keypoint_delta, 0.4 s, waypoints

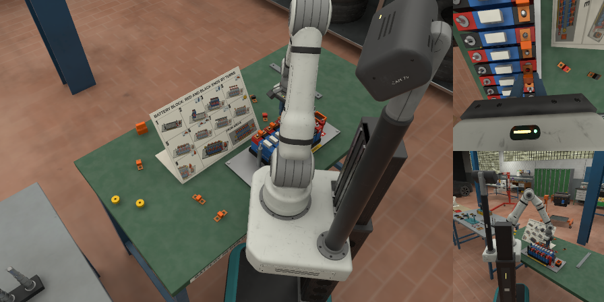R 222 978 1022, 0 100 0, -65 0 76, 19. Base. Camera 1117, -1 76 65, 100 1 0

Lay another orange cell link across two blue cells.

R499504499495500510507499496 B500500500
